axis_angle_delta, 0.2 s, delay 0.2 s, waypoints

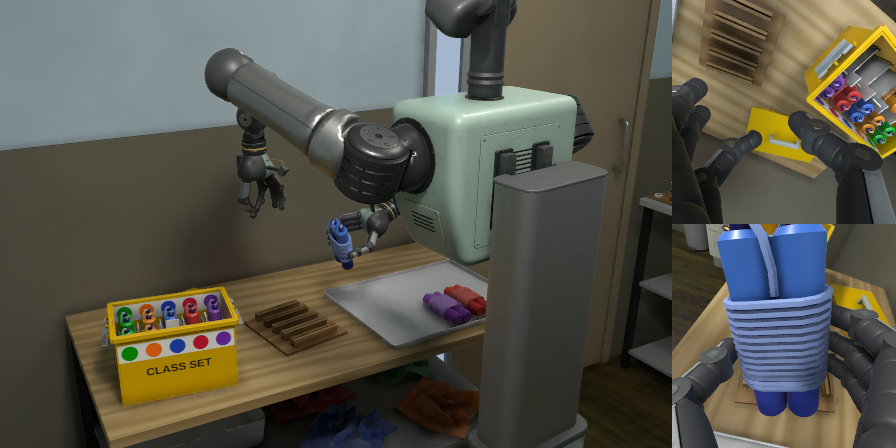R 619 -82 249, 1 92 -39, 94 12 31, 68, tips 0 -45 145, 23 40 146, 0 40 146, -23 40 146. L 634 162 391, 3 -1 -100, -34 94 -2, 64, tips 0 13 145, 23 -68 147, 0 -69 147, -23 -26 147. Base. Camera -846 928 963, 78 -53 -35, -56 -83 -1

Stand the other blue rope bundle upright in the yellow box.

right position: 2.2 9.1 2.5; rotation: 0.75 0.63 -0.21 18.1; gripper: 5.3; thumb: 0.0 3.2 -0.6; index: 0.0 -1.7 -0.2; middle: 0.0 -1.7 -0.3; ring: 0.0 -1.8 -0.2
left position: 0.7 -4.7 2.1; rotation: 0.01 0.05 -1.00 14.8; gripper: 6.3; thumb: 0.0 -0.1 -0.1; index: 0.0 0.1 0.0; middle: 0.0 0.0 0.0; ring: 0.0 0.1 0.0
base: 0.1 0.0 0.0
